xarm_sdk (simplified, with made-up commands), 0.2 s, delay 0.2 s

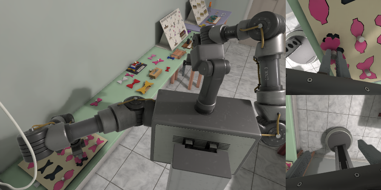R 456 10 1310, 0 0 -100, 0 -100 0, 110. L 35 583 976, 0 0 -100, 80 59 0, 13. Base. Camera -476 122 1953, 73 14 -66, 19 -98 0
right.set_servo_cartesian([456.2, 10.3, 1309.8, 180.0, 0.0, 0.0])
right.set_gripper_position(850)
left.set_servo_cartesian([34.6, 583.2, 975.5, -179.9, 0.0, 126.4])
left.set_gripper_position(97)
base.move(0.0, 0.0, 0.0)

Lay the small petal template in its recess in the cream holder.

right.set_servo_cartesian([456.6, 10.6, 1309.6, 180.0, 0.0, 0.0])
left.set_servo_cartesian([34.6, 583.6, 953.3, -179.9, 0.0, 126.4])
left.set_gripper_position(0)
base.move(-0.2, 0.0, 0.0)
